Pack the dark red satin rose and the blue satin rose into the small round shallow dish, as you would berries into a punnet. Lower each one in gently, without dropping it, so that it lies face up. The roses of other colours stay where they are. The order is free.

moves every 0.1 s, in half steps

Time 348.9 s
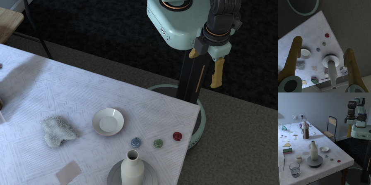C555 R552667388500600500542500409100e545609438

hold
R500504500
R500518500e500518500
R500534500e500536500
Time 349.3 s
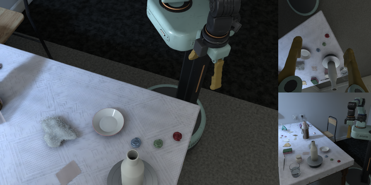C555 R552670388500600500542500409100e545610438

R499548502e500544500
R500552500e500542500
R500546500e500540500
R499540502e500540500
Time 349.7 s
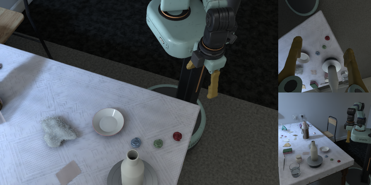C555 R552681388500600500542500409100e545619438

R499540502e499542502
R500538500e500544500
R500528500e500540500
Re500522500
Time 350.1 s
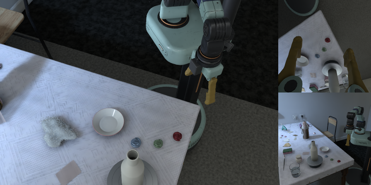C555 R552688388500600500542500409100e545628438

hold
hold
hold
hold
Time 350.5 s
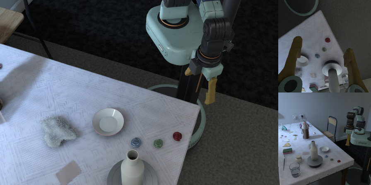C555 R552687388500600500542500409100e545629438

R495510493500510500500
R488522488500520500500
R485528484500528500500
R485528484500534500500
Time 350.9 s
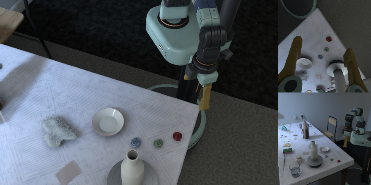C555 R550691386500600500530500405100e544631436

R487528485500536500500
R489528486500536500500
R490526489497534501500
R490524489497534501460
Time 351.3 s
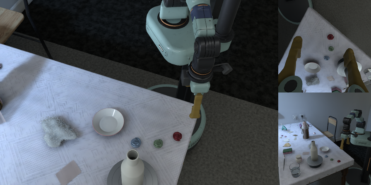C555 R548697382500600500504500400100e543633433

R492524489500536500460
R492524489500536500460
R491524491500534500500
R491524491500534500460
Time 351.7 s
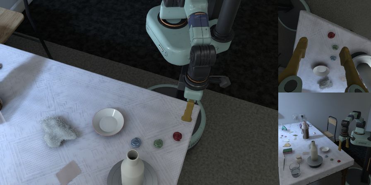C555 R546703380500600500475500403065e542636431

R491524491500534500473
R492526489498534499500
R494526490497536501500
R493526492499536502500
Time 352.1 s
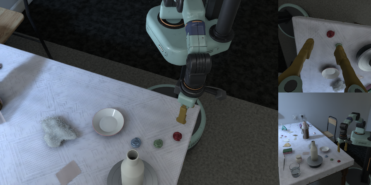C555 R544709378500600500451500413052e542639428

R493528492500534500500
R493530492500534500500
R493532492500534500500
R493534492500534500500
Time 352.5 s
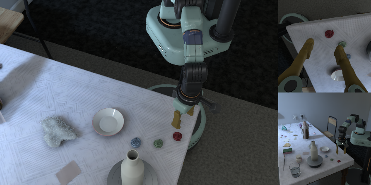C555 R543716376500600500430500428052e541643426

R493530492500526500500
R495522493498518499500
hold
R500504500
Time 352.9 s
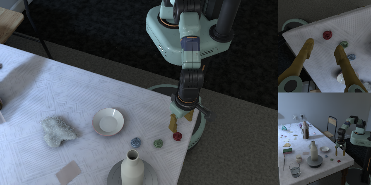C555 R542719375500600500423500437052e540646424

R502500501499500502500
hold
R500500500500500500500
hold
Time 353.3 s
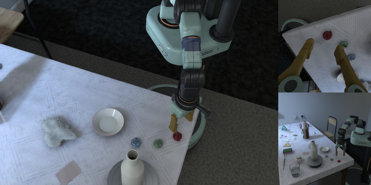C555 R542720375500600500422500437052e541646424

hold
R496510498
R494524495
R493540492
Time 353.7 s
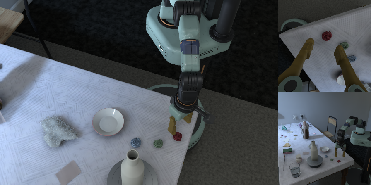C555 R541723375500600500422500437052e540648424

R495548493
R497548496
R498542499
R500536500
